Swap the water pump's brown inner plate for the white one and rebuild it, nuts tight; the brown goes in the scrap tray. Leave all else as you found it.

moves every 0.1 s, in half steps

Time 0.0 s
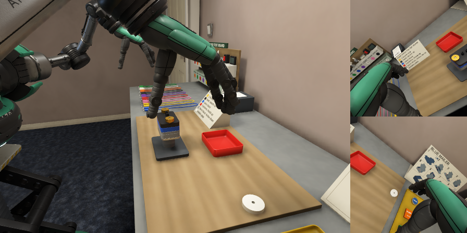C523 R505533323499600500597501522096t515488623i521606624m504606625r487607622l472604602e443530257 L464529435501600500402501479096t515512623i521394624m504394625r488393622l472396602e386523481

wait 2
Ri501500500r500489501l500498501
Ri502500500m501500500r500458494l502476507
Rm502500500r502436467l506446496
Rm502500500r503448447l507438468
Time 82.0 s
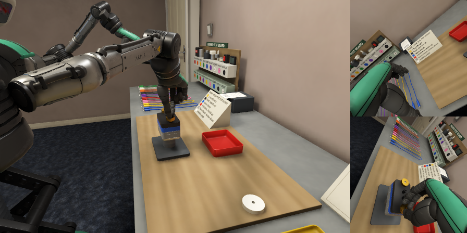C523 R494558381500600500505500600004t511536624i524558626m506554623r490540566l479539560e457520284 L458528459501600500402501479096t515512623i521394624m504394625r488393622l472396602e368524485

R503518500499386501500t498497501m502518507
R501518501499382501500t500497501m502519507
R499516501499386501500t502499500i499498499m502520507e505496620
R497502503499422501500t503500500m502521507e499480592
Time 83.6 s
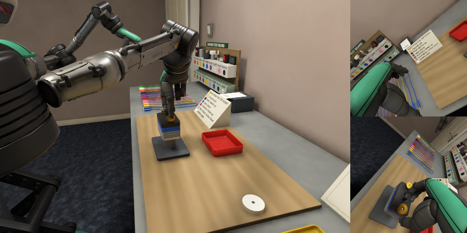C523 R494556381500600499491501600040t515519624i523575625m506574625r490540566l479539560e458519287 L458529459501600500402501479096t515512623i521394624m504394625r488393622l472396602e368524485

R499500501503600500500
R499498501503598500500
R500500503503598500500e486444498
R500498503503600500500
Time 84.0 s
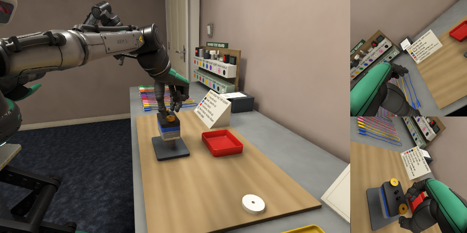C523 R494556381500600500559500581041t515519624i523575625m506575625r490540566l479539560e454508281 L458529459501600500402501479096t515512623i521394624m504394625r488393622l472396602e368524485

R500498503500602500500
R501498501500604500500
R501500501500604500500e501460578
R500500500500602500500
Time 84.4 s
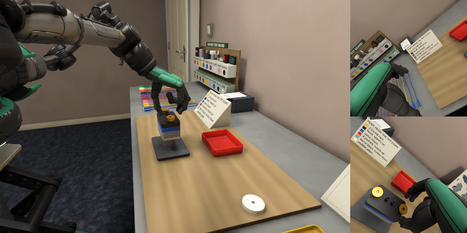C523 R495556382500600500598500521041t515519624i523575625m506575625r490540566l479539560e454500292 L458529459501600500402501479096t515512623i521394624m504394625r488393622l472396602e368524485

R500508500500570500500
R500520500500530500500
R500526497
R500524497499502501500
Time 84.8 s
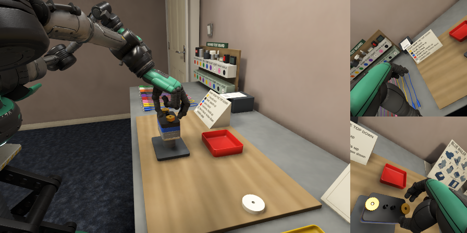C523 R495559382500600501599500489041t515519624i523575625m506575625r490540566l479539560e455499300 L458529459501600500402501479096t515512623i521394624m504394625r488393622l472396602e368524485

R500516500
R499506501
hold
hold
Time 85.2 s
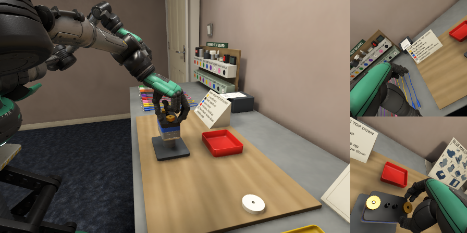C523 R495562381500600500599500489041t515519624i523575625m506575625r490540566l479539560e455500300 L458529459501600500402501479096t515512623i521394624m504394625r488393622l472396602e368524485

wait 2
Rt500505500i500496500m500495500
Rt500511500i500490500m500490500
Rt500512500i500488500m500488500
Rt500501500i500499500m500499500
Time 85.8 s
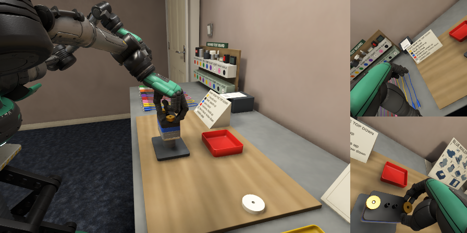C523 R495562381500600500599500489024t515527624i524567625m506566626r490540566l479539560e455500300 L458529459501600500402501479096t515512623i521394624m504394625r488393622l472396602e368524485

Rt501506498i500498499m500497498r500500499l500500499
Rt501511497i500497499m500495498r500500497l501500497
R500500500500494500500t502515496i499492498m500492497
R500498500500480500500t501511498i499495499m500495499r500500497
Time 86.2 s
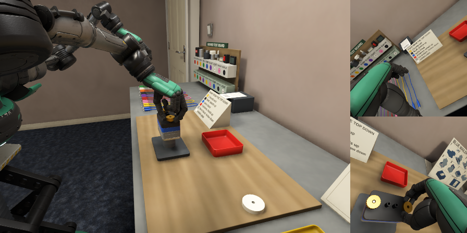C523 R495562381500600500600500490019t515530624i523564625m506564625r490540564l479539557e455500300 L458529459501600500402501479096t515512623i521394624m504394625r488393622l472396602e368524485

R501496499500468500500t501511497m500494498r500500497l501500498
R503496500500462500500m500495498r500500497l500500498e496500463
R503494500500460497500t500512497i500496499m500494498r500500497l500500498
R501492501500462497500t499514496i500496499r500500497l500500498
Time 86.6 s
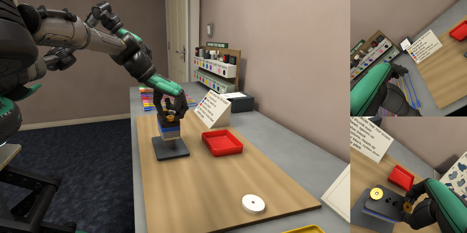C523 R495561381500600500599500516018t518530624i523563624m506563625r490540561l479539555e455501294 L458529459501600500402501479096t515512623i521394624m504394625r488393622l472396602e368524485

R500492500500468500500t498516495i500496499m500493498l500501498
R501492499500482500500t497516495r500501497l500501498
Rt497517495i499496499m499492497l500501498
Rt497516495m499491496l500501498
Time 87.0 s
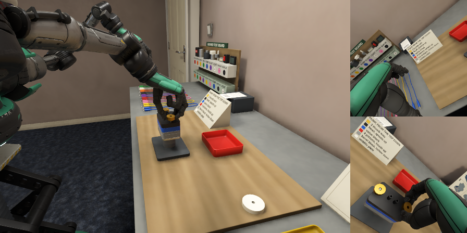C523 R495560382500600500595500531017t517531624i523561624m506564625r491541558l479540553e455502290 L458529459501600500402501479096t515512623i521394624m504394625r488393622l472396602e368524485

Rr499501499
R503496497m500490496l500501499
R503490497
R504482496500504500500i500497499r500502499
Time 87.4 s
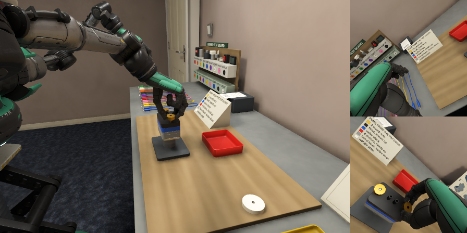C523 R495560382500600500595500531017t516531624i523561624m506564625r490541557l478542551e455501290 L458529459501600500402501479096t515512623i521394624m504394625r488393622l472396602e368524485

R510476490500510500500
R518484481501520501500t497513496i500498500
R529506472501530501500t497510497i500499500m500492497e499496501
R537530464500536500500e502502504
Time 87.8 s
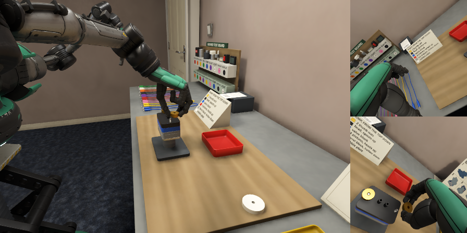C523 R499558378500600500598500518017t515531624i523561625m506564626r490543556l478542551e454500290 L458529459501600500402501479096t515512623i521394624m504394625r488393622l472396602e368524485

R537542464500538500500i500499500
R536548465500538500500t499510497
R532550469500538500500
R529552469499538499500
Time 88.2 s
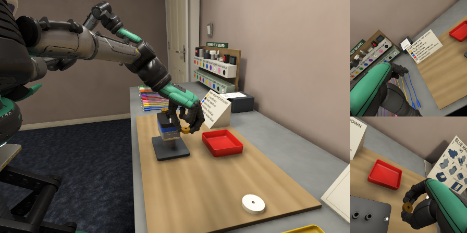C523 R506567371500600501600501490017t514531624i524562625m506565626r490543556l478542551e456504292 L458529459501600500402501479096t515512623i521394624m504394625r488393622l472396602e368525485

R526554472499538499500
R525556474500538500500e509520525
R523558478500538500500
R519558482500536500500
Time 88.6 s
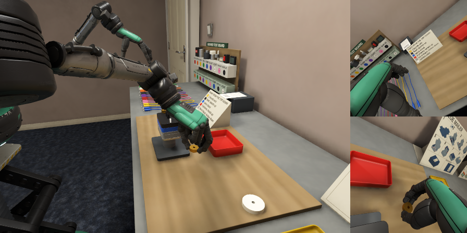C523 R512579365500600500593500463017t514531624i524561625m506565626r490543556l478542551e458508297 L459529459501600500402501479096t515512623i521394624m504394625r488393622l472396602e368524485

R511558488500534500500t500510497m500491496
R507550493500528500500
R503540497
R500526500
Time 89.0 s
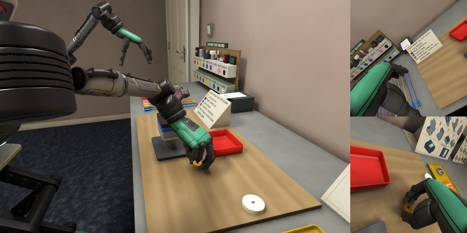C523 R513589363499600500584500446017t515531624i524561625m507565625r490543556l478542551e460515302 L459529459501600500402500479096t515512623i521394624m504394625r488393622l472396602e368524485

hold
R499506499t500512496m499490496
Rt500513496i500498499
Rt500515496i499497499m499489496
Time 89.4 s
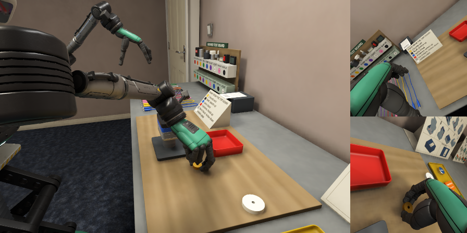C523 R513591363500600500584500446017t515531624i524561625m506564625r490543556l478542551e460516302 L458529459501600500402501479096t515512623i521394624m504394625r488393622l472396602e367524485

R499506499500500500500t500509498i500498500m500493498
R499504499t500501500i500500501m500499500
Rt500499500i500501500m500501500
R500502500t500498500i500502500m500502500
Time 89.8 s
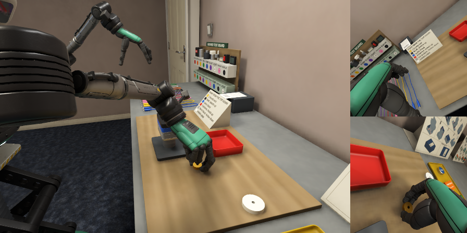C523 R513591363500600500584500446018t515530624i524561625m506565625r490543556l478542551e460516302 L458529459501600500402501479096t515512623i521394624m504394625r488393622l472396602e368524485

R500496500t500498500i500503500m500502500
R500484500t500497500i500503500m500503500e497484500
R500476500t500492500i500508500m500506500r500499502l500499502e497482500
R497482500r500499504l500499503
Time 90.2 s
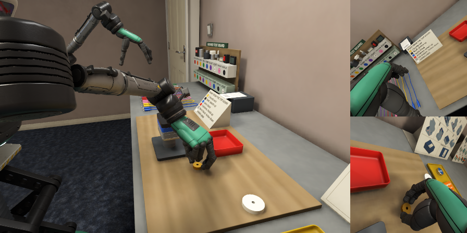C523 R513588363500600500584500446026t515527624i524566625m506569625r490543556l478542551e459514302 L459529459501600500402500479096t515512623i521394624m504394625r488393622l472396602e368524485

Ri500506500r500497505l501498506
Rr500499506
Rr500500504l500500503
R500492500t500504501i500496500m500496500r500500505l500499503
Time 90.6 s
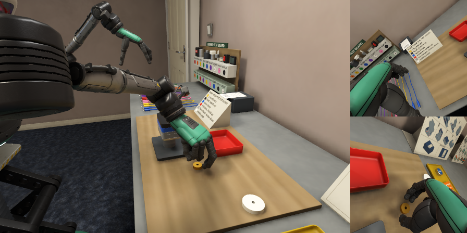C523 R513588363500600500584500446036t515522624i524572625m506573625r490541562l479540557e459513302 L458529459501600500402501479096t515512623i521394624m504394625r488393622l472396602e368524485

R499472501500504500500t500510501i500490500m500490500
R496446504500508500500t500511500i500489500m500488500
R492420512500510500500t500509500
R485406522500512500500t500505499i500498500m500498499r500500499e491460522
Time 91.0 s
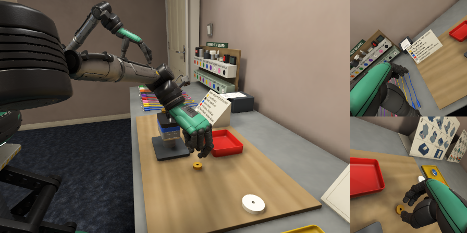C523 R513577364500600500582500442015t515532624i524561625m506561625r490540566l478539559e458510302 L458529459501600500402501479096t515512623i521394624m504394625r488393622l472396602e368524485

R476402535500514500500t500499500i500499500m500499500r499500500e487456532
R468410549500514500500t500503500i500497500m500497500r499500500e487464546
R461420562500514500500t500504498i500498499m500497499r500500499e485470563
R454436572499512501500t500501500i500499500m500499500r501500500e482478574
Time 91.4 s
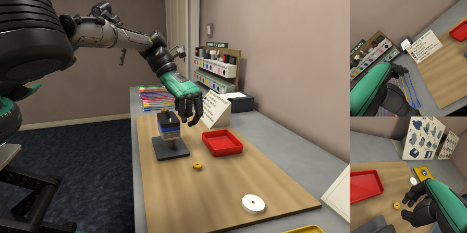C523 R507559374500600500575500434009t515535624i524559625m506559625r490540566l478539559e456502311 L458529459501600500402501479096t515512623i521394624m504394625r488393622l472396602e368524485

R447454582499512501500t500501500i500499500m500499500e480488586
R445472588500514500500t501506498i499497499m500497499r500500499l501501499
R443492587501514501500t500499500i500500501m500500501r499500500l501500500e481520587
R450512577501512501500t500501500i500500501m501500500e481532578
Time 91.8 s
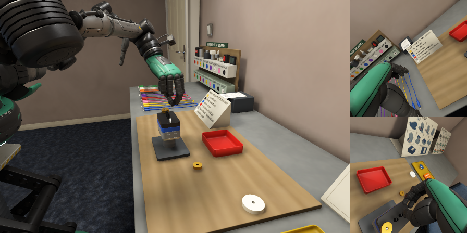C523 R497552389500600500569500428004t515538623i523557624m506557624r490540565l479539559e451502329 L458529459501600500402501479096t515512623i521394624m504394625r488393622l472396602e368524485

R465524555500510500500t500504499i500498499m500498499r500500499l500500499e485532560
R481526532t500499501i500499500m501500500r500500501l500500501e493528534
R492516512t500502499i500497499m500498499r501500500l500501500
Rt500496502i500502501m500501501r500500501l500500501
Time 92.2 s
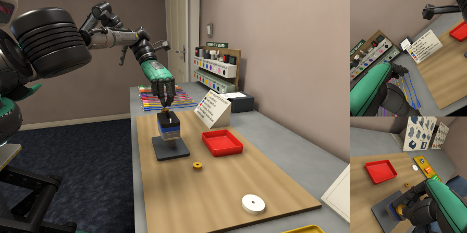C523 R490556400500600500565500424004t515538623i523556625m507557624r490540566l479539559e449507338 L459529459501600500402501479096t515512623i521394624m504394625r488393622l472396602e368524485

hold
R500500500500502500500
hold
Rm500501500
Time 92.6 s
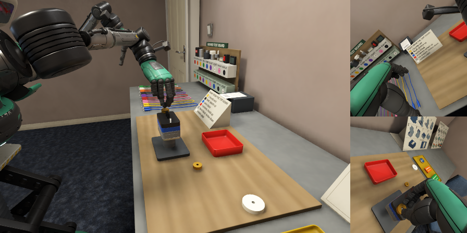C523 R490556400500600500565500424007t515536625i523558625m506557625r490540566l478539559e449507338 L458529459501600500402501479096t515512623i521394624m504394625r488393622l472396602e368524485

R501502499
R501510499
R503518500
R501524501
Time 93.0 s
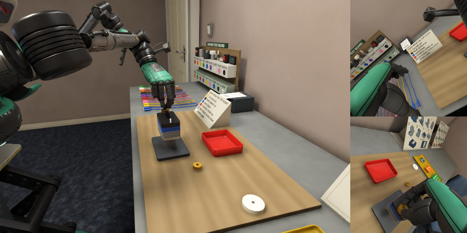C523 R491558400500600500565500424008t515535625i523558625m506558625r490540566l478539559e449508338 L458529459501600500402501479096t515512623i521394624m504394625r488393622l472396602e368524485

R501524501500482500500e514516483
R500520503500440500500e529508440
R500518503500402500500m500500502
R500518503499386501500t499501500
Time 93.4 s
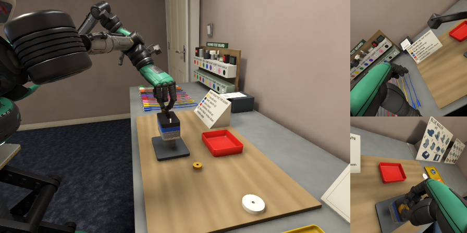C523 R490559400501600500588499452007t516535625i523558626m506557624r490540566l478539559e454508328 L458529459501600500402501479096t515512623i521394624m504394625r488393622l472396602e368524485

R500518503499382501500m500501502e528500392
R499518501499382501500t499501499e521508393
R497518500499382501500t499502499m501502502e515522399
R497518500499382501500m501503503e510532411
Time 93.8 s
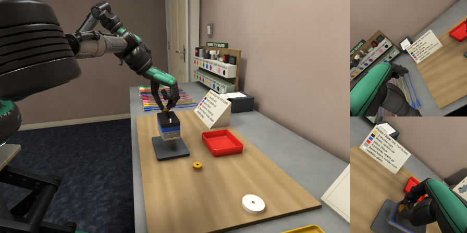C523 R490559400500600500597500523008t516535625i523558626m506556624r490540566l478539559e458509306 L458529459501600500402501479096t515512623i521394624m504394625r488393622l472396602e368524485

R497518500500384500500
R497518500500390500500t498503499
R499518499499396501500m500504503
R499518499499398501500
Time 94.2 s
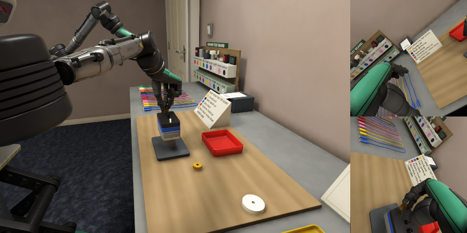C523 R490559401500600500551500586008t516535624i523558626m506556624r490540566l478539559e460517297 L458529459501600500402501479096t515512623i521394624m504394625r488393622l472396602e368524485

R499518499499398501500m500505504
R499518499499394501500t498504500
R500518497499388501500m501506504e501528581
R499518499499390501500t498504499e495506599
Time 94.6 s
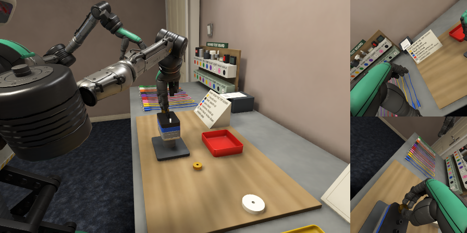C523 R490559400501600500470500595007t515535625i523558626m506556625r490540566l478539559e460525307 L458529459501600500402501479096t515512623i521394624m504394625r488393622l472396602e368524485

R499520499499398501500e485494612
R499516499499414501500m501507504
R499502499496448502500t498504499
R499492499m501508504
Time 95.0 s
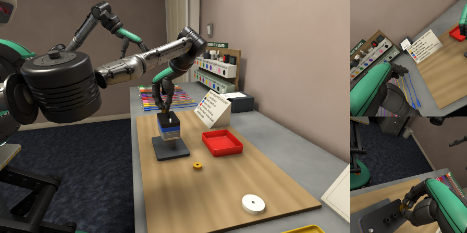C523 R490558400500600501422500563007t514535624i523558626m506556625r490540566l478539559e457522327 L458529459501600500402501479096t515512623i521394624m504394625r488393622l472396602e368524485

Rm501508504
R497496497500500500500t501499500
R499498499m500498499
Rt502497501m499495497
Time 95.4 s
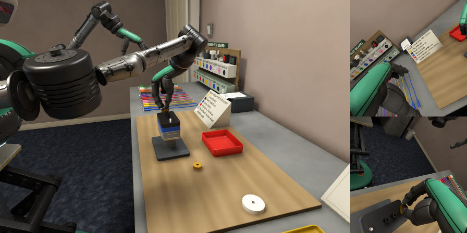C523 R490557400500600500422500562008t514538624i523558626m507563629r490540566l478539559e456522328 L458529459501600500402501479096t515512623i521394624m504394625r488393622l472396602e368524485

Rm499495497
R500500500500510500500
R501500499500544500500
R503498500500576500500e524510393
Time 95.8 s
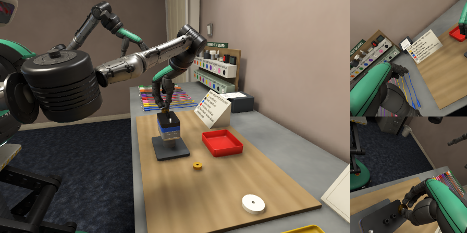C523 R490558400500600499430501572008t515536625i523558626m506559626r490540566l478539559e458523323 L458529459501600500402501479096t515512623i521394624m504394625r488393622l472396602e368524485

R501496499503598500500m500499500
R500498500503608500500
R499500501503610500500e499470408
R497498503503606500500
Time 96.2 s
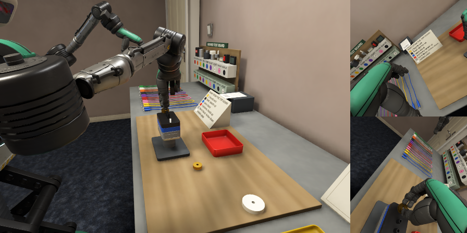C523 R490558400500600499497501600008t515535625i523558626m506558626r490540566l478539559e460520301 L459529459501600500402501479096t515512623i521394624m504394625r488393622l472396602e368524485

R497498503503602500500
R499500501503600500500
R500500503503602500500e488440516
R500498503501608501500
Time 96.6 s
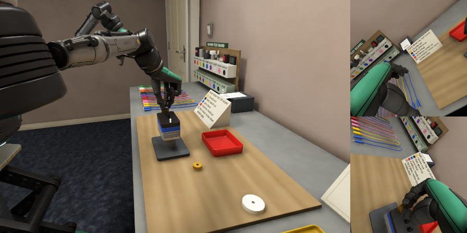C523 R490558400500600500564500577007t515535625i523558626m506558626r490540566l478539559e458509298 L458529459500600500402500479096t515512623i521394624m504394625r488393622l472396602e368524485

R500498503500612500500
R500502500500616500500e486464585 Le499500501
R501500501500616500500
R500498500500618500500
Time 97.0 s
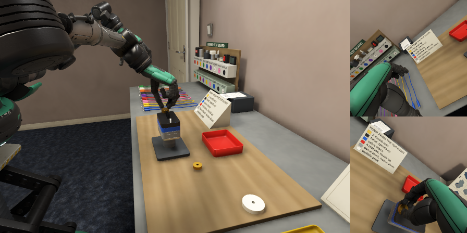C523 R490558400500600501600500506007t515535625i523558626m506558626r490540566l478539559e455501313 L458529459500600500402500479096t515512623i521394624m504394625r488393622l472396602e367524485

R499498499500618500500
R499500499499616501500e478544611
R496506499500606503500
R496520499499566504500
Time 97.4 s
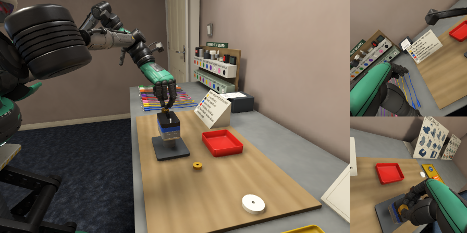C523 R491558400501600501573500432007t515535625i523558626m506558626r490540566l478539559e451508335 L458529459501600500402501479096t515512623i521394624m504394625r488393622l472396602e367524485

R497526497499514501500
R499520499499454501500
R497518500499408501500
R499518501497386503500m500503502
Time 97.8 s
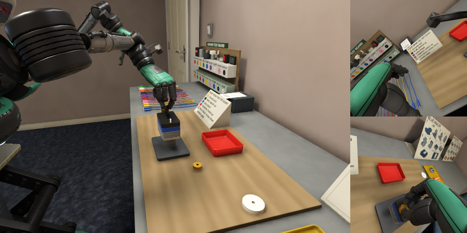C523 R491559400501600500580499440007t516535625i523558626m506556624r490540566l478539559e453508329 L458529459501600500402501479096t515512623i521394624m504394625r488393622l472396602e367524485

R499518501497382503500t498501499
R499518501499382501500e524512393
R499518499499382501500m501504502e517518398
R499516499497382500500m501504503e511528409
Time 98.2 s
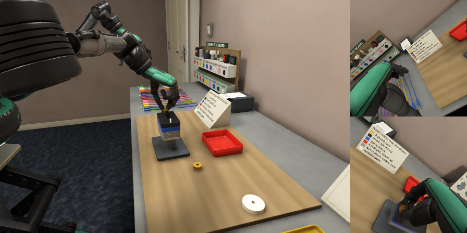C523 R490559401500600500596500529007t516535624i523558626m506556624r490540566l478539559e458508307 L458529459501600500402501479096t515512623i521394624m504394625r488393622l472396602e367524485

R499516499497384500500t498502500m501505503e508538425
R500516497499388501500t499502499i500498499m500503502
R500516497499394501500t500508497i500495498m500499500r500500498l500500499
R501516499499398501500t501514495i499493497m500496498r500500497l501500497
